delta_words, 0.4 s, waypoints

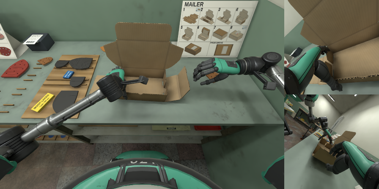R 256 365 316, -58 81 5, -81 -59 6, 36, tips 15 21 124, 21 72 125, 5 73 125, -12 72 121, -27 75 109. L -90 417 334, 4 97 23, 20 21 -96, 96, tips 15 24 117, 21 -117 118, 4 -117 119, -12 -118 115, -28 -114 95. Base. Head 0 50. Camera 478, 0 83 55, 100 0 0

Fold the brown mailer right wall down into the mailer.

R left 31 down 39 away 3 tipleft 4 close 1t500500500i501500500l500500500 L down 9 tipnear 2 tipright 1t500500500i500500500m499507503r500499500l500499499 B500500500 E500500
